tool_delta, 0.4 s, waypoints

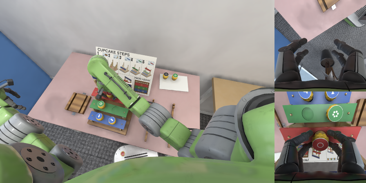R -157 628 322, 0 100 0, -96 0 28, 36, tips 18 -26 147, 18 26 146, -18 26 147, -18 -26 147. L -614 565 233, 0 100 0, 67 0 -74, 71, tips 18 44 146, 18 -43 146, -18 -44 147, -18 44 146. Base. Camera 830, 0 88 48, 100 0 0

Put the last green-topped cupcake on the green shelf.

R501500480500500500506t500497500i500503500m500503500r500497500 L500500500500500500501t500500500i500499500m500500500r500500500 B500500500
